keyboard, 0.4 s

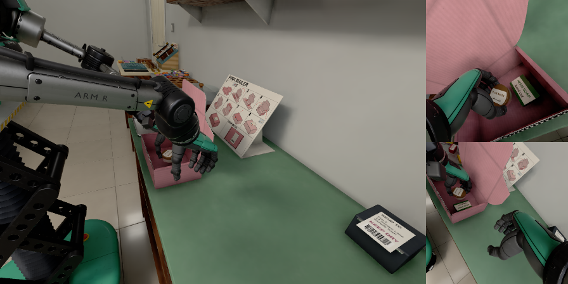R -38 290 376, -14 99 2, 56 7 83, 43, tips 15 18 125, 21 76 125, 4 76 125, -12 77 122, -27 78 109. L -123 403 610, -1 100 -1, -89 -1 -45, 51, tips 15 -13 124, 21 -80 125, 4 -79 126, -12 -73 121, -27 -75 109. Base. Camera 457, 5 49 87, 100 -9 0

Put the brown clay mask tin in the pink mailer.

R> x1 L> f28 x15
